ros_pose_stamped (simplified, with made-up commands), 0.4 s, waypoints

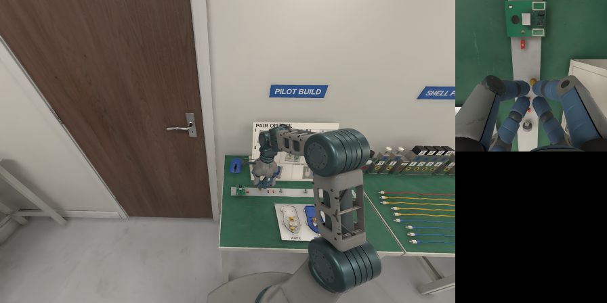R 528 -89 57, 0 0 -100, 57 -82 0, 13, tips 0 -16 158, 16 0 158, 0 16 157, -16 0 158. Base. Camera 25 151 707, 76 -11 -64, -15 -99 0
pose: {position: {x: 0.5277, y: -0.0895, z: 0.0573}, orientation: {x: -0.954, y: -0.301, z: 0.002, w: 0.000}}
gripper: {position: 0.0129}
thumb: {thumb_x: 0.0000, thumb_y: -0.0160, thumb_z: 0.1576}
index: {index_x: 0.0160, index_y: 0.0000, index_z: 0.1578}
middle: {middle_x: 0.0000, middle_y: 0.0159, middle_z: 0.1574}
ring: {ring_x: -0.0159, ring_y: 0.0000, ring_z: 0.1577}
base: {forward: 0.0000, left: 0.0000, turn_left: 0.000}

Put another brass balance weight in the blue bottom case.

pose: {position: {x: 0.5322, y: -0.0882, z: 0.0551}, orientation: {x: -0.954, y: -0.301, z: -0.001, w: -0.001}}
gripper: {position: 0.0183}
thumb: {thumb_x: 0.0000, thumb_y: -0.0187, thumb_z: 0.1573}
index: {index_x: 0.0189, index_y: 0.0000, index_z: 0.1577}
middle: {middle_x: 0.0000, middle_y: 0.0185, middle_z: 0.1573}
ring: {ring_x: -0.0187, ring_y: 0.0000, ring_z: 0.1576}
base: {forward: 0.0001, left: 0.0000, turn_left: 0.000}
